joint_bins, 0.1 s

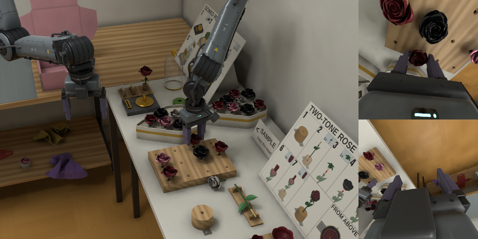R joints 13 -6 -46 96 16 -111 31, 388 55 261, 0 0 -100, 0 -100 0, 94. L joints 32 66 -86 97 -40 -26 -42, 271 393 67, 0 0 -100, 50 -87 0, 47. Torso joints 633. Base. Camera 1568 247 1048, -82 6 -57, 7 100 1

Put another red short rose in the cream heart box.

128 128 128 128 128 128 128 255 129 131 129 132 125 127 130 92 128 128 128 128
